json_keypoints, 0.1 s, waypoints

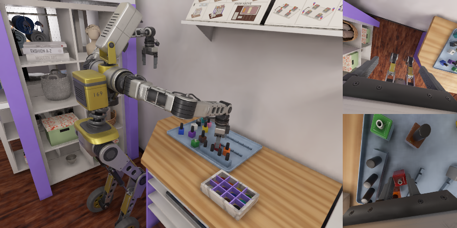R 355 -529 42, 0 0 -100, 87 50 0, 32. L 391 101 334, 0 0 -100, 0 -100 0, 110. Base. Camera -452 -981 628, 64 64 -43, 72 -69 5
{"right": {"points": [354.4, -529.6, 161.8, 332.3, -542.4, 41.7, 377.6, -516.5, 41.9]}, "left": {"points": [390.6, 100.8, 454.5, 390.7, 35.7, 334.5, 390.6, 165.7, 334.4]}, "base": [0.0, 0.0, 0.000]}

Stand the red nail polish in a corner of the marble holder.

{"right": {"points": [355.1, -529.3, 171.8, 336.7, -540.0, 51.9, 373.2, -518.9, 51.8]}, "left": {"points": [391.1, 100.7, 454.3, 391.2, 35.6, 334.4, 391.1, 165.6, 334.3]}, "base": [-0.1, 0.0, 0.000]}
